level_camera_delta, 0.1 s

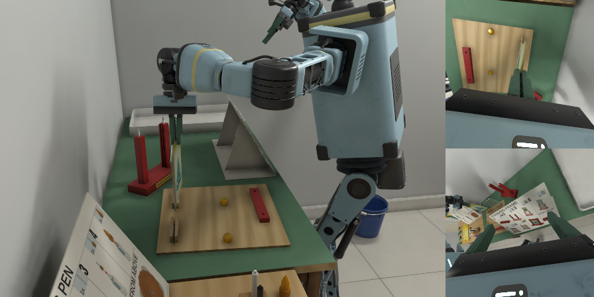R 186 187 1684, -63 68 -38, -7 43 90, 110. L -130 380 995, -1 99 -17, -100 -1 2, 3. Base. Camera 652, 0 38 93, 100 1 0

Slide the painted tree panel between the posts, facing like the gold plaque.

R500500500 L500462539500508499497 B500500500
